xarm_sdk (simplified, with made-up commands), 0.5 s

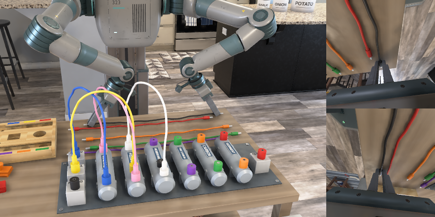R 393 -200 19, 0 -54 -84, 100 0 0, 13. L 392 347 19, 0 54 -84, -100 0 0, 13. Base. Camera 1650 -176 692, -88 19 -44, 21 98 2
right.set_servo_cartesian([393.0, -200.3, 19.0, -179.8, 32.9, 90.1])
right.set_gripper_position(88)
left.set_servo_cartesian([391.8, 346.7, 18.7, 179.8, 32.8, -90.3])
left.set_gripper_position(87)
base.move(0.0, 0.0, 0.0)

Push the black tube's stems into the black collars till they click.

right.set_servo_cartesian([423.5, -213.5, 97.4, -180.0, -0.7, 89.3])
right.set_gripper_position(1)
left.set_servo_cartesian([415.9, 330.6, 93.9, 179.9, -0.5, -89.7])
left.set_gripper_position(1)
base.move(0.1, -0.1, 0.0)
